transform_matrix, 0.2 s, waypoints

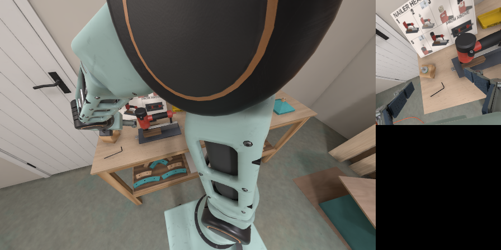R 471 309 198, 64 13 -76, -6 -98 -21, 138. Base. Camera -3 111 616, 66 -20 -72, -30 -96 0
matrix: 0.765 -0.058 0.641 0.471 -0.180 -0.975 0.127 0.309 0.618 -0.213 -0.757 0.198; gripper: 0.138
base: 0.000 0.000 0.000

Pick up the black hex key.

matrix: 0.787 0.075 0.613 0.453 -0.011 -0.991 0.136 0.330 0.617 -0.114 -0.779 0.184
